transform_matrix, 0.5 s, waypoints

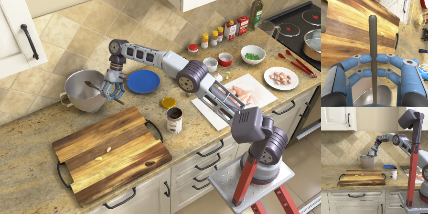R 852 438 224, -32 46 -83, -16 83 53, 5, tips 18 -11 129, 18 10 129, -18 10 128, -18 -11 128. Base. Camera -145 748 1339, 56 -33 -76, -52 -85 -2
matrix: -0.935 -0.156 -0.317 0.852 -0.297 0.835 0.464 0.438 0.193 0.528 -0.827 0.224; gripper: 0.005; thumb: 0.018 -0.011 0.129; index: 0.018 0.010 0.129; middle: -0.018 0.010 0.128; ring: -0.018 -0.011 0.128
base: 0.000 0.000 0.000

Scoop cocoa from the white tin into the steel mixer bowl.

matrix: -0.911 0.021 -0.412 0.856 -0.304 0.640 0.705 0.441 0.278 0.768 -0.577 0.238; gripper: 0.000; thumb: 0.018 0.005 0.117; index: 0.018 -0.017 0.108; middle: -0.018 -0.017 0.108; ring: -0.018 0.015 0.109
